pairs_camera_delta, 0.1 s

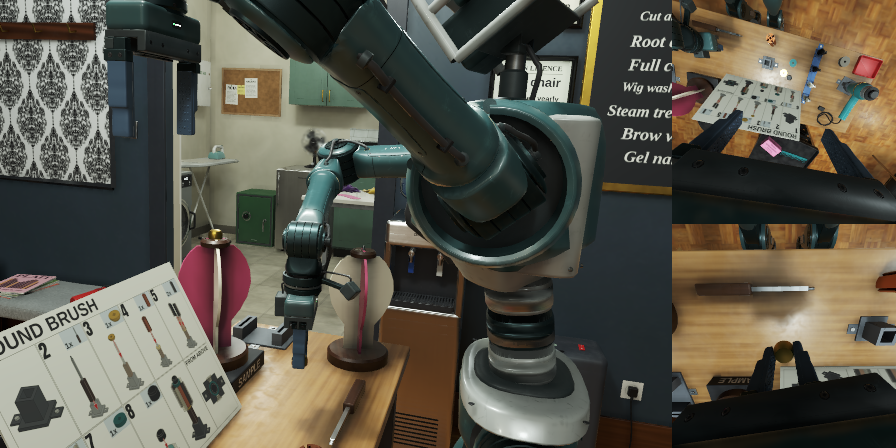R -63 231 951, -5 98 19, -5 19 -98, 26. L -199 -110 609, -5 98 19, -26 17 -95, 110. Base. Camera 1333, 5 -98 -18

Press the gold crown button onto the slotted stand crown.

R: position x=+13 y=-51 z=+17 rotation rx=+0.1 ry=+0.1 rz=-0.3 grip=-24 | L: position x=+0 y=+0 z=+0 | base forward=+0 left=+0 turn_left=+0.0
